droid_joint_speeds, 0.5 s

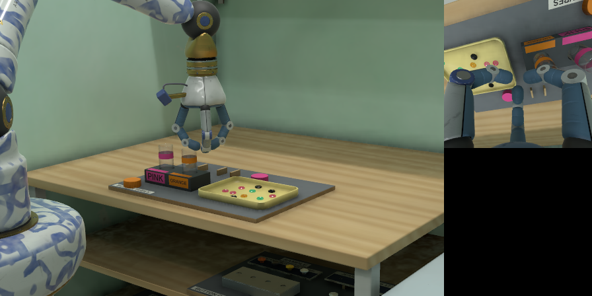R joints -47 46 -61 97 44 65 -82, 538 45 89, 0 0 -100, 58 81 0, 18, tips 0 -17 133, 15 8 133, -15 8 133. Torso joints 452. Base. Camera -382 -1025 406, 65 72 -22, 74 -67 -3

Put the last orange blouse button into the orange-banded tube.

[0.48, 0.17, 0.15, 0.01, 0.16, -0.16, -0.43, 0.87, 0.000, 0.000, 0.000, 0.000, 0.000, 0.000, 0.000, 0.000, 0.000, -0.001, 0.000, 0.000, 0.000]
